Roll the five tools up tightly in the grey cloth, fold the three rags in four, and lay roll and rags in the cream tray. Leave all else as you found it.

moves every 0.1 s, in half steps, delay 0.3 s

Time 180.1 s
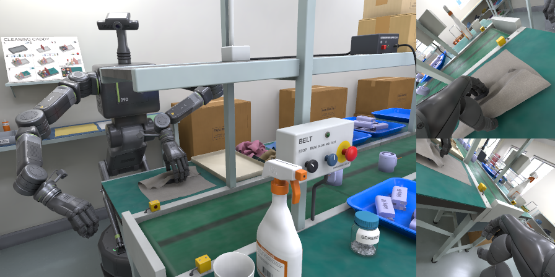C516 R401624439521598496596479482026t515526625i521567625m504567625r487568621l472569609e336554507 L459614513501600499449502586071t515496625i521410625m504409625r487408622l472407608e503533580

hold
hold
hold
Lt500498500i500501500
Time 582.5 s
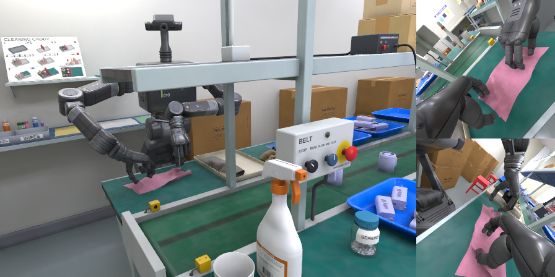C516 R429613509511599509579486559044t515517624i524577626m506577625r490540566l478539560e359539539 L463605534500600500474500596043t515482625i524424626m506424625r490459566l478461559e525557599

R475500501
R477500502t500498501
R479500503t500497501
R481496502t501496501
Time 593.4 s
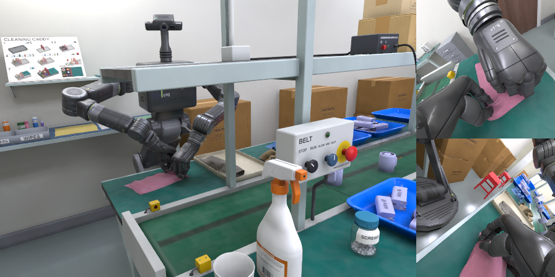C516 R450614531507599493572500570000t515541625i524553625m504550626r490540562l479539556e363538536 L467614514493599508572500570000t516470624i524454624m505454624r490459563l479460557e521553595

R499498502r500501498l500501498 L501494503r500500497l500499498
R499490502l500501498 L501488503t501481495l500499498
R498482504r499501498 L502478501m499506497r500499497l500499498
R500470504r499501499 L500468500l500499498
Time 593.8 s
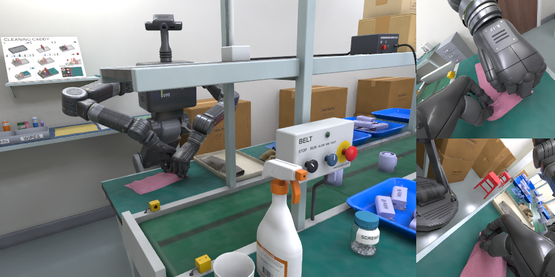C516 R450614531507599492572500570000t516541625i524554625m505550626r491540559l479540553e363538536 L467614514493599508572500570000t516470624i524454624m507455624r490459560l479460554e521553595

R500460504l500501499 L499460502t501481494
R501454503r500502499e491476500 L501454503r499499499
R499448502 L503446504
R501442503 L503442504r499499499
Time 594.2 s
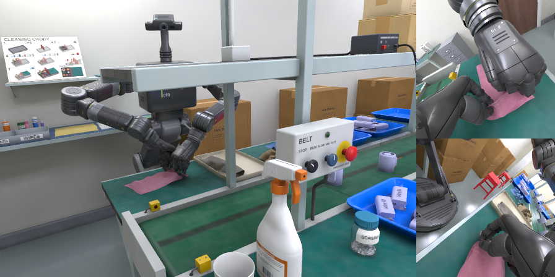C516 R450610531507599493572500570000t517541625i524553625m507550626r490541557l478541551e362536537 L466609514493599508572500570000t516469625i524454624m507455624r491459557l478459552e523551595

R499440502 L501438503r500499499
R500440504 L501440503e505464494
R501440503 L499440502e505460494
R501440503 L501440503e506454492
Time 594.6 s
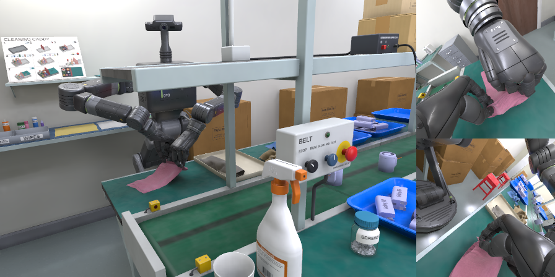C516 R450599531507599492572500570000t517541625i524553625m507550626r490543556l478542551e360531537 L467599514493599507572500570000t516469625i524454624m507454624r490458556l478458551e526546595

R501450503 L501450503e505462494
R501460503 L504460502e503468495
R499478502 L501478503
hold
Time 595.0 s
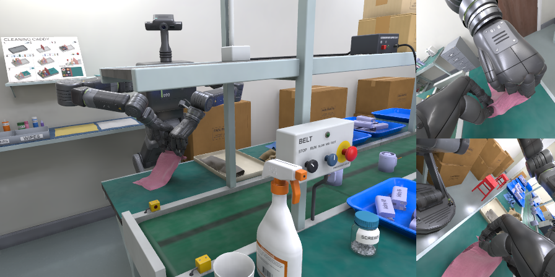C516 R450588531507599493572500570000t517541625i524553625m507550626r490543556l478542551e359527537 L466588514493599507572500570000t516469625i524454624m507454624r490457556l478458551e528537594

L501498503
R501498503
hold
R502492505 L503490504
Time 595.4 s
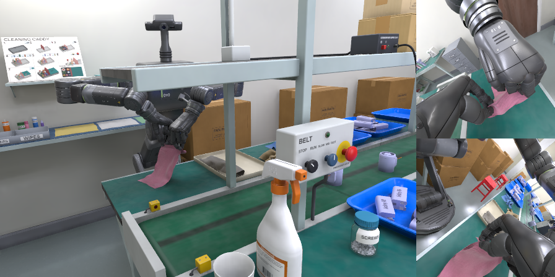C516 R450584531507599493572500570000t517541625i524553625m507550626r490543556l478542551e359527537 L467584514493599508572500570000t516469625i524454624m507454624r490457556l478458551e528535593

R504478506500502500500 L504478505
R509460509 L508460506
R512442511500502500500 L512442508498502499500
R514432512 L514430512
R516424513500502500500e506474496 L514424512500504500500
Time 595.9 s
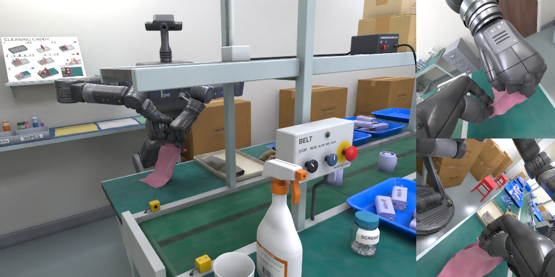C516 R451580532507599493572500569000t517541625i524553625m507550626r490543556l478542551e359526537 L467580515493599508572500570000t516469625i524454624m507454624r490457556l478458551e529533594

R515426514e506472496 L514424512
R515426514500502500500e511470497 L515426510e505458503
R518430514500502500500 L518430514500502500500e507458504
R523436516500504500500 L521436515
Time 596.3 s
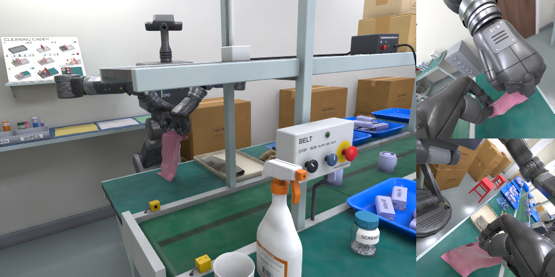C516 R454567534507599493573500568000t517542625i524553625m507550626r490543556l478542551e361521537 L470566516493599507573500568000t516469625i524454624m507454624r490457556l478458551e532527594

R531450523 L529450522500504500500
R541460530500504500500 L538460526500504500500
R550474534500506500500 L549472532500506500500
R558486541500506500500 L555486537500508500500
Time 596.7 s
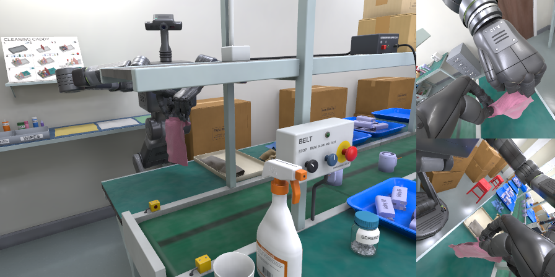C516 R458554537507599492574500567000t517542625i524553625m507550626r490543556l478542551e364516535 L474554519493600507574500567000t516469625i524454624m507454624r490457556l478458551e535520596

R563494543500506500500e550480485 L561494540502508501500
R566498547500506500500 L561498543502506501500
R566498547498508499500 L561498543500506500500e546504537
R566498547498508499500 L563500543501508498500e544504538
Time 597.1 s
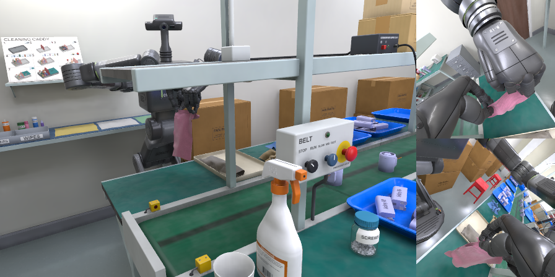C516 R469551544507599492577500564000t517542625i524553625m507550626r490543556l478542551e373512532 L484551526494600508577500564000t516469625i524454624m507454624r490457556l478458551e543520602

R566498547500506500500 L563498543501508498500e541506539
R566498547500506500500 L561498543500506500500e540508541
R567500545501506498500 L562500541500506500500e537508541
R569500546501508498500 L564500542502506501500e534508540
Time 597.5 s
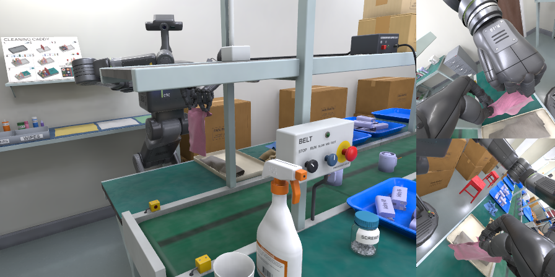C516 R482551553506599492580500560000t517542625i524553625m507550626r490543556l478542551e386508530 L497551534494600508580500560000t516469625i524454624m507454624r490457556l478458551e553521610

R569500546500508500500 L564498542500508500500e533508541
R566498547498506499500 L561498543500508500500
R564498546498506499500e571478511 L561498543500508500500
R564498546501506498500e572474517 L561498543502506501500
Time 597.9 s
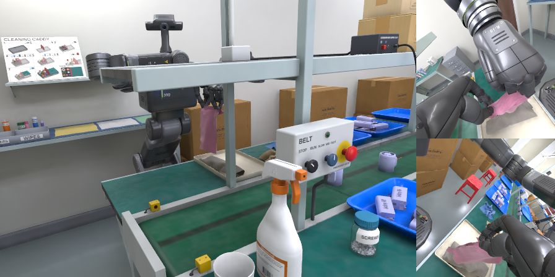C516 R496551561505600492583500556000t517542625i524553625m507550626r490543556l478542551e400504530 L509551542494600508582500557000t516469625i524454624m507454624r490457556l478458551e560523619

R565500544501508498500e575478520 L562500541500506500500
R565500544 L561500540500506500500
R561504543498506499500 L557504538501506498500
R555502537 L551502533501506498500
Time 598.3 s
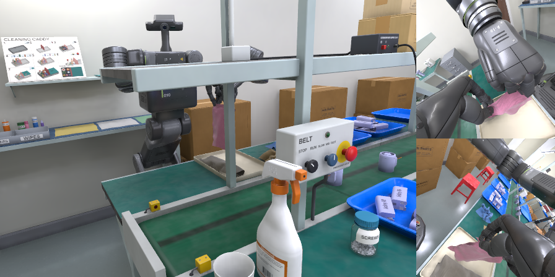C516 R509551570505599491585500553000t517542625i524553625m507550626r490543556l478542551e414499533 L522550550494600508585500553000t516469625i524454624m507454624r490457556l478458551e566524628

R546504533500504500500 L544504529
R542504528 L540504527
R538506526e544498520 L539506524e511500528
R538506526 L539506524500502500500e510500525
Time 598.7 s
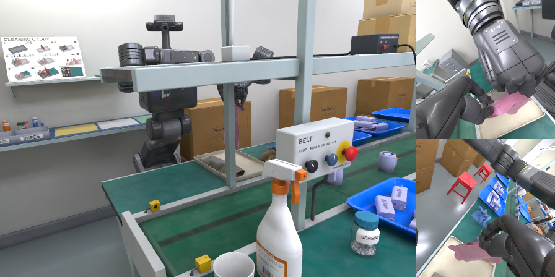C516 R521552578505599491587501550000t517542625i524553625m507550626r490543556l478542551e427498538 L532551558495600508587500550000t516469625i524454624m507454624r490457556l478458551e569526635

R538508526499502497500 L539508524e509502522
R540508527 L539508524e509506527
R535506524 L534506522
R526504520 L527504518500502500500
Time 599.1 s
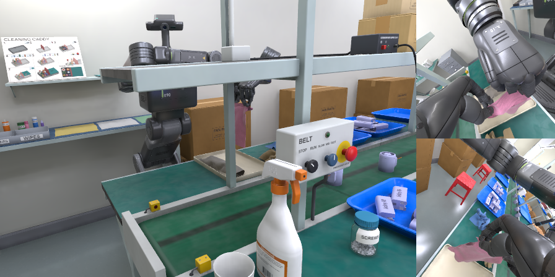C516 R529553583505599491587501549000t517542625i524553625m507550626r490543556l478542551e436498542 L541553563495600509587500549000t516469625i524454624m507455624r490457556l478458551e571526641

R516504513 L517502511
R506500505
hold
hold
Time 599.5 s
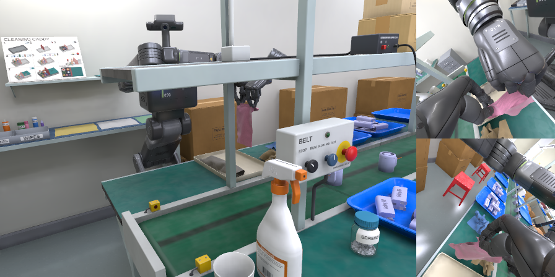C516 R535555587505599491587500549000t517542625i524553625m507550626r490543556l478542551e442499546 L547554567495600508587500549000t516469625i524454624m507455624r490457556l478458551e572527645

hold
R497500501500500500500
hold
hold
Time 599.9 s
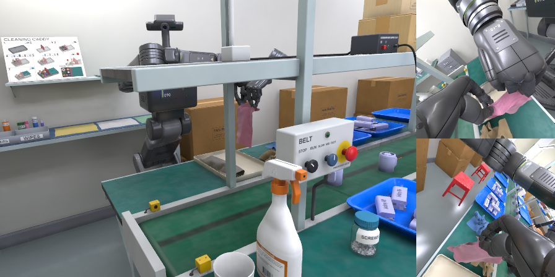C516 R536555587505599491587500549000t517542625i524553625m507550626r490543556l478542551e442499546 L547554567495600509587500549000t516469625i524454624m507455624r490457556l478458551e572527645

hold
hold
hold
hold
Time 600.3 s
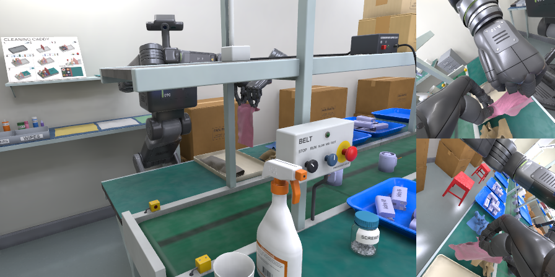C516 R536555587505599491587500549000t517542625i524553625m507550626r490543556l478542551e442499546 L547555567495600509587500549000t516469625i524454624m507455624r490457556l478458551e572527645

hold
hold
hold
hold
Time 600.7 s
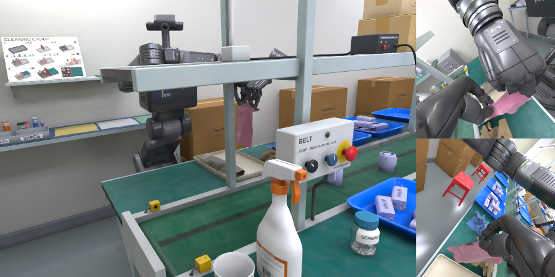C516 R536555587505599491587500549000t517542625i524553625m507550626r490543556l478542551e442499546 L547555567495600509587500549000t516469625i524454624m507455624r490457556l478458551e572527645

hold
hold
hold
hold
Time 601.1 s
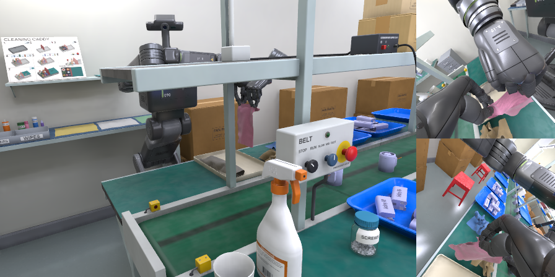C516 R536555587505599491587500549000t517542625i524553625m507550626r490543556l478542551e442499546 L547555567495600509587500549000t516469625i524454624m507455624r490457556l478458551e572527645

hold
hold
hold
hold
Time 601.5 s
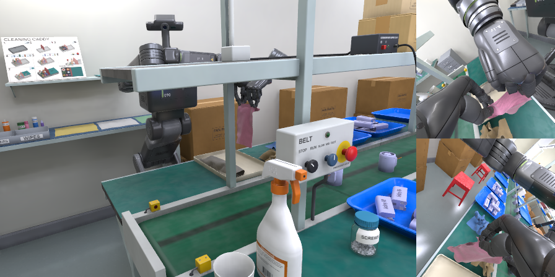C516 R536555587505599491587500549000t517542625i524553625m507550626r490543556l478542551e442499546 L547555567495600509587500549000t516469625i524454624m507455624r490457556l478458551e572527645

hold
hold
R497504501 L500504500
R501512498 L504512497
